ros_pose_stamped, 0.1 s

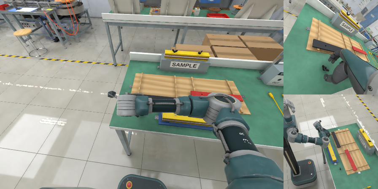R 441 64 39, 0 -1 -100, 90 -44 0, 47, tips 15 16 125, 24 78 125, 7 78 126, -10 40 66, -22 39 59. Base. Camera 129 10 572, 62 10 -78, 16 -99 0
pose: {position: {x: 0.4411, y: 0.0636, z: 0.0387}, orientation: {x: 0.847, y: 0.531, z: -0.004, w: 0.005}}
gripper: {position: 0.0472}
thumb: {thumb_x: 0.0154, thumb_y: 0.0156, thumb_z: 0.1248}
index: {index_x: 0.0241, index_y: 0.0777, index_z: 0.1255}
middle: {middle_x: 0.0068, middle_y: 0.0779, middle_z: 0.1256}
ring: {ring_x: -0.0101, ring_y: 0.0400, ring_z: 0.0659}
little: {little_x: -0.0217, little_y: 0.0389, little_z: 0.0593}
base: {forward: 0.0000, left: 0.0000, turn_left: 0.000}

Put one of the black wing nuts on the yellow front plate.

pose: {position: {x: 0.4413, y: 0.0638, z: 0.0372}, orientation: {x: 0.847, y: 0.532, z: -0.004, w: 0.003}}
gripper: {position: 0.0447}
thumb: {thumb_x: 0.0154, thumb_y: 0.0183, thumb_z: 0.1248}
index: {index_x: 0.0241, index_y: 0.0751, index_z: 0.1255}
middle: {middle_x: 0.0063, middle_y: 0.0748, middle_z: 0.1256}
ring: {ring_x: -0.0102, ring_y: 0.0400, ring_z: 0.0659}
little: {little_x: -0.0210, little_y: 0.0393, little_z: 0.0593}
